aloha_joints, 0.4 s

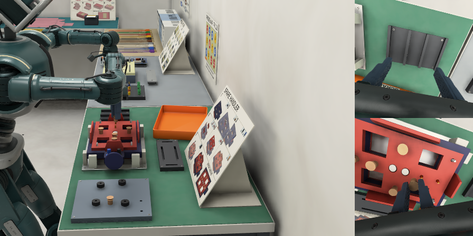R joints 87 2 -87 93 87 -93 62, 372 81 116, 0 -1 -100, -50 87 0, 18. L joints 83 87 -79 121 92 -94 33, 349 386 138, 1 0 -100, 2 100 0, 86. Torso joints 425. Base. Camera 427 -1732 763, 9 94 -34, 100 -9 2
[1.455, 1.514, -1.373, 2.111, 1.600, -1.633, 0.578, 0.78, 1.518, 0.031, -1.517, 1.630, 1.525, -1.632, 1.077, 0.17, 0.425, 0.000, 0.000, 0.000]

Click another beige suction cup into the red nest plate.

[1.449, 1.518, -1.388, 2.114, 1.589, -1.613, 0.578, 0.78, 1.490, -0.026, -1.550, 1.568, 1.488, -1.593, 1.071, 0.00, 0.431, 0.000, 0.000, 0.000]
